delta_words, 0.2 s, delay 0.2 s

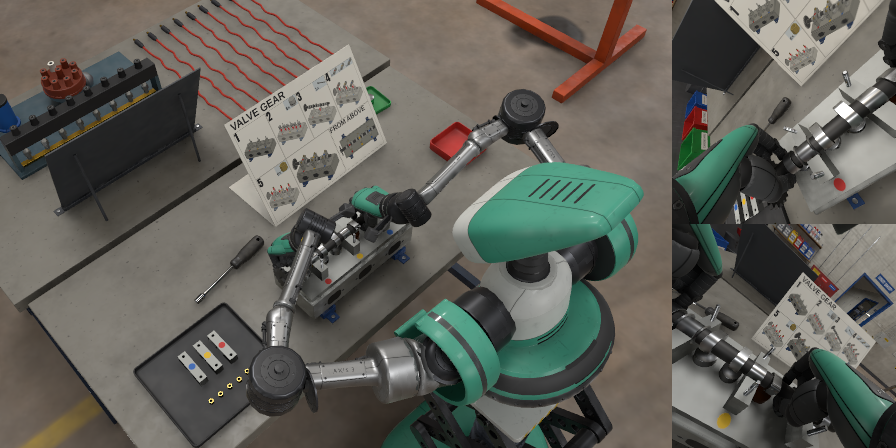R 32 1275 974, -14 98 15, -68 -20 71, 2, tips 15 35 123, 16 58 124, 6 45 63, -10 42 56, -22 41 51. L -111 1273 836, 4 97 -26, 67 -22 -71, 3, tips 16 -33 124, 19 -58 126, 7 -45 63, -10 -43 56, -22 -42 51. Base. Camera 1404, -1 80 61, 100 2 0

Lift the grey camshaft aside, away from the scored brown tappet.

R left 1 up 41 near 2 tipaway 0 close 2t504528487i506474487m500500500r500501500l501499500 L left 1 up 41 near 1 tipaway 0 close 3t504470487i502531483m500500500r500501500l500500500 B500500500
